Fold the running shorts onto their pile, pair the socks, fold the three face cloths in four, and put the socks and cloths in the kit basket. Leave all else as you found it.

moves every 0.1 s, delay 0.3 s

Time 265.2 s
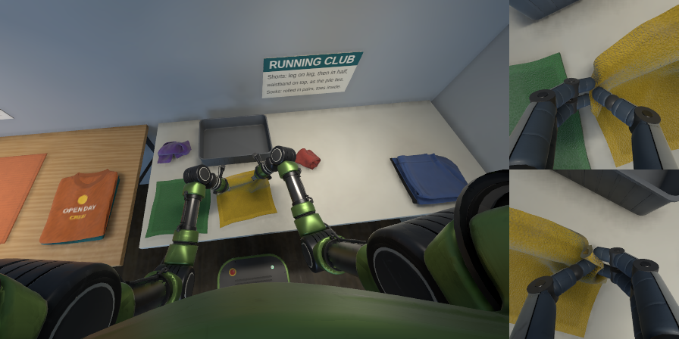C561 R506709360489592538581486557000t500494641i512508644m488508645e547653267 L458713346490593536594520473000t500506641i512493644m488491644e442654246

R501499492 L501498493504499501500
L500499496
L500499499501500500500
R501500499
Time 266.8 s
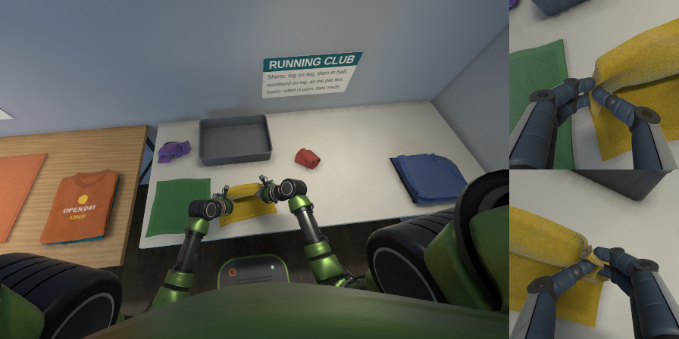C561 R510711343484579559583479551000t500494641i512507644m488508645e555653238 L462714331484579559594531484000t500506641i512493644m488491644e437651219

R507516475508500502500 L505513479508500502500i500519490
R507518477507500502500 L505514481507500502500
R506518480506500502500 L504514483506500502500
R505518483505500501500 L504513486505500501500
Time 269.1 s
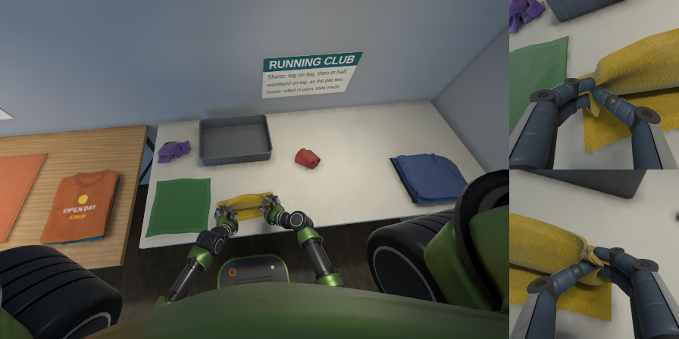C561 R513718332479558578591482538000t500494641i512507644m488508645e559647218 L464718321479561577594534499000t500506641i512493644m488491644e425646206

R499506506504504509500 L497506502502497498500
R501510502503504507500 L498511498501498498500
R502512499502503505500 L499512496
R502510498502502504500 L500510496
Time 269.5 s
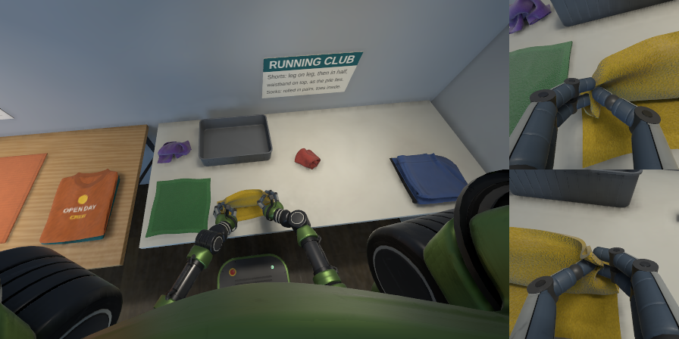C561 R511718337477551583595491531000t500494641i512507644m488508645e558649222 L463718324478558579595530504000t500506641i512493644m488491644e427647206

R501507499 L500506497
R501503500
hold
L500501499
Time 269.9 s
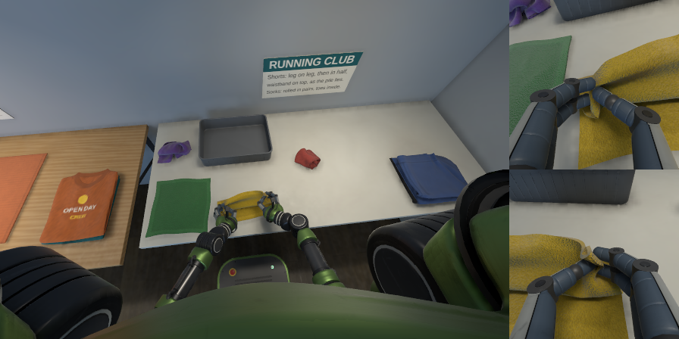C561 R512722337477547585596496528000t500493641i512507644m488508645e558649223 L463722323478558579596528506000t500506641i512493644m488491644e427647207

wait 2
R499495503498500498500 L499496502498501500500
R498490507496501495500 L498490506496504500500
R496482511493501492500 L497482511494506500500
R496477514491501490500m500479489 L497477515492508500500
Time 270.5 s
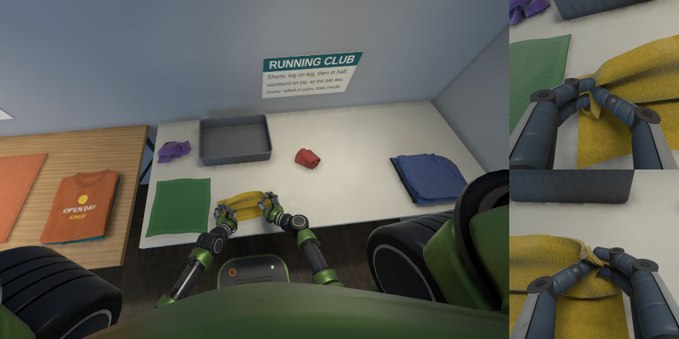C561 R512722337477547585596497528000t500493641i512507644m488508645e557649223 L463722323478558579596528506000t500506641i512493644m488491644e427647207

R496472517490501489500 L496473518491509500500
R496470519490502489500 L496471521490510500500
R496468522489502489500 L496469524490509500500
R497467523488501490500 L496467526490508500500i500519490
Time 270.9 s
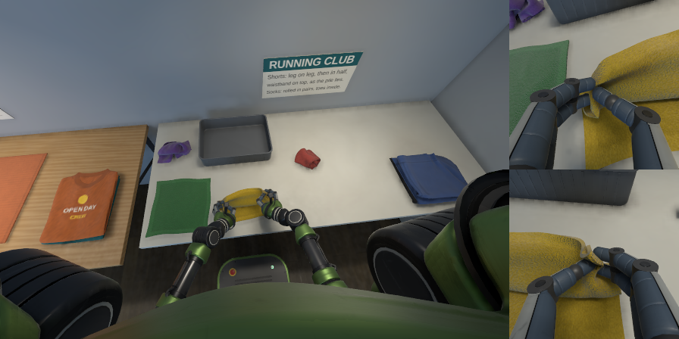C561 R511719339480553582596492528000t500494641i512507644m488508645e559649224 L462719326482561577596529500000t500506641i512493644m488491644e431647207

R498466524488500493500 L496466527490506500500
R499466524488500495500 L496466528490505501500
R499467525489499496500 L496467529491503501500
R499468525489499497500 L497467529491503501500
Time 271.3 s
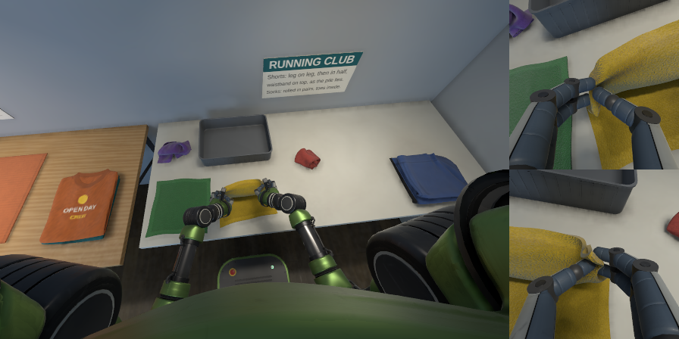C561 R510707347490567574594482529000t500494641i512507644m488508645e558651230 L461707334491571570595527484000t500506641i512493644m488491644e438650214

R499468525489499498500 L498469530491502501500
R500468525490499498500 L498469530492502501500
R500469526491499498500 L498469530492501501500
R500470526491499498500 L498469530492501501500
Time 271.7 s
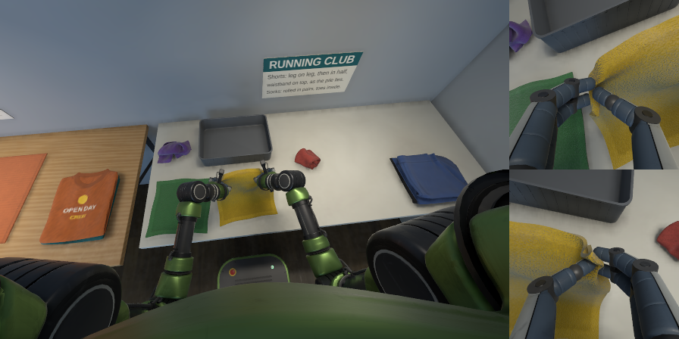C561 R509695355493577563593482533000t500494641i512507644m488508645e554654243 L460696344494579561593526476000t500506641i512493644m488491644e441653228

R499470526491500498500 L498469531492502501500
R500470526491500499500 L498470531492502500500
R500470527491500499500 L498470532492502500500
R500471526492500499500 L498471531492502500500
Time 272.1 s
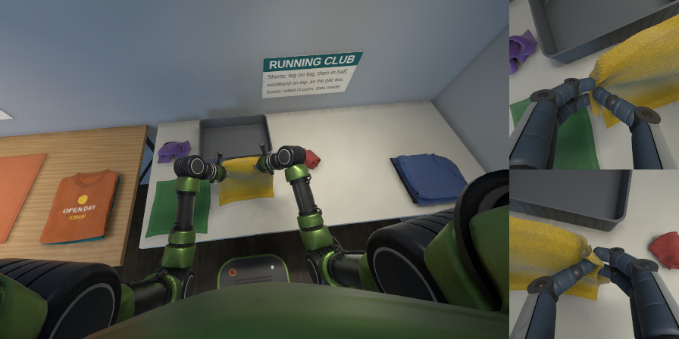C561 R509685364494584554592484536000t500494641i512507644m488508645e549654259 L460685355494585553593524471000t500506641i512493644m488491644e442654247

R499473525493500499500 L498473529493502500500
R500476522494500499500 L498476526494501500500
R500481517495500499500 L499481520495501500500
R501486512496500499500 L499485515496500500500
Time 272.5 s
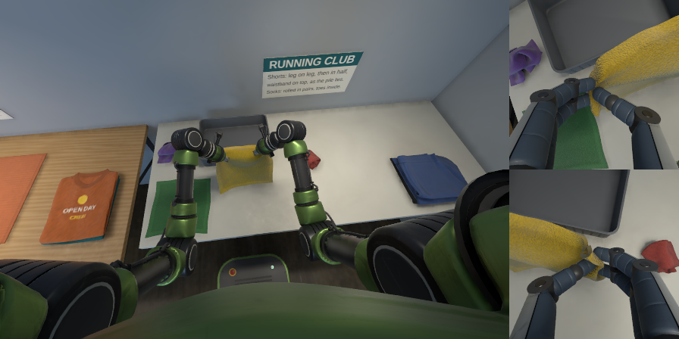C561 R509674374495590544592487538000t500494641i512507644m488508645e546650276 L459675366495589544592521466000t500506641i512493644m488491644e442650266

R500492507 L499491508
L499496503499500500500
R500499499
hold
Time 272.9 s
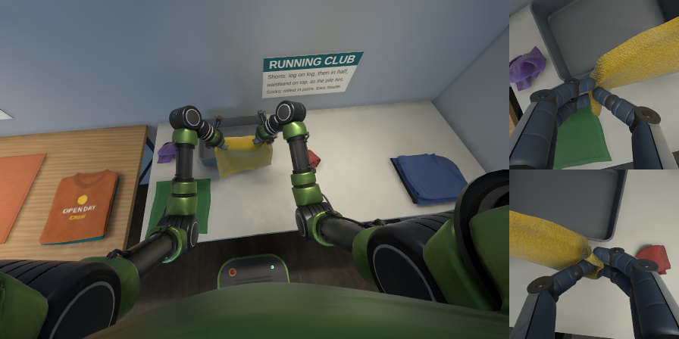C561 R509668380496593538592488539000t500494641i512507644m488508645e544646287 L459668374496592538591519464000t500506641i512493644m488491644e443645279

hold
hold
hold
hold
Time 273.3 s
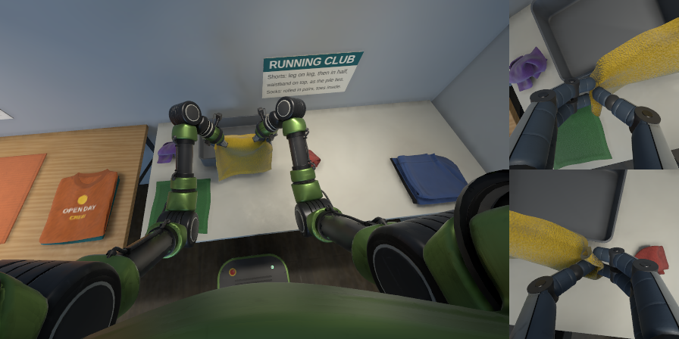C561 R509666381496593537592488539000t500494641i512507644m488508645e543645289 L459666375496593537591519463000t500507641i512493644m488491644e443644281

hold
hold
hold
hold
